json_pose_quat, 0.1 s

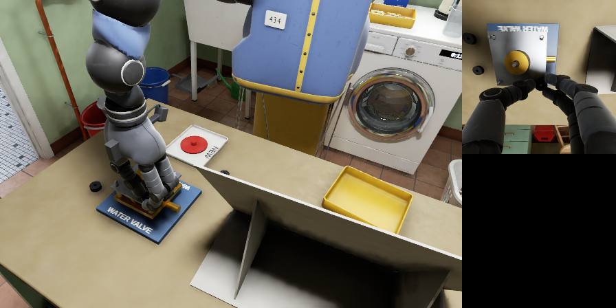R 770 -126 94, 0 0 -100, 19 98 0, 14, tips 0 -18 176, 15 19 178, -15 17 177. Camera 1090 161 552, -71 -25 -66, -36 93 3
{"arm": {"position": [0.770, -0.126, 0.094], "rotation": [0.001, -0.094, -0.996, 0.002], "gripper": 0.014, "thumb": [0.000, -0.018, 0.176], "index": [0.015, 0.019, 0.178], "middle": [-0.015, 0.017, 0.177]}}

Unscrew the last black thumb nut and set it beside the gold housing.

{"arm": {"position": [0.771, -0.126, 0.094], "rotation": [0.001, 0.118, -0.993, 0.001], "gripper": 0.000, "thumb": [0.000, -0.010, 0.172], "index": [0.015, 0.012, 0.175], "middle": [-0.015, 0.012, 0.175]}}
